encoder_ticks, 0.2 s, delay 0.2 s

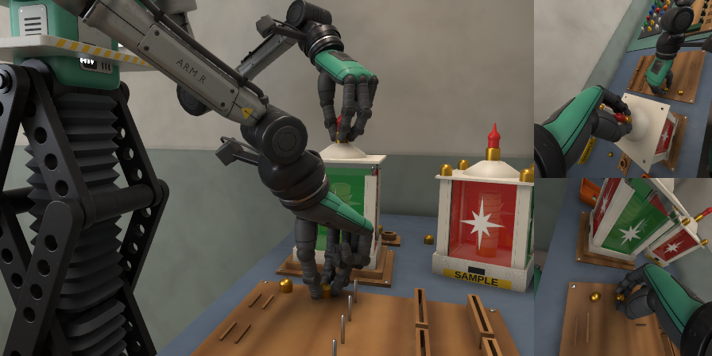R joints 48 37 -93 77 76 -22 -23, 429 -84 824, 0 0 -100, 50 86 0, 10, tips 15 33 124, 24 58 126, 6 58 125, -10 40 65, -21 39 59. L joints 7 17 -22 115 27 -77 -11, 422 77 1013, 1 0 -100, -76 65 -1, 12, tips 15 -32 124, 24 -57 125, 6 -60 125, -10 -43 56, -22 -42 51. Torso joints 450. Base. Camera 523 -604 1028, -31 94 -13, 95 31 0
2599,2466,995,2926,2914,1801,1790,10,15,33,124,24,58,126,6,58,125,-10,40,65,-21,39,59,2130,2246,1801,3358,2354,1171,1927,12,15,-32,124,24,-57,125,6,-60,125,-10,-43,56,-22,-42,51,450,0,0,2048

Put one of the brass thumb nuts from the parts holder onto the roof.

2599,2466,995,2926,2913,1801,1791,0,17,47,121,23,52,123,6,52,123,-10,40,61,-20,40,55,2122,2245,1800,3357,2343,1180,1935,0,17,-45,120,22,-50,123,6,-53,122,-10,-43,56,-21,-41,51,450,0,0,2048
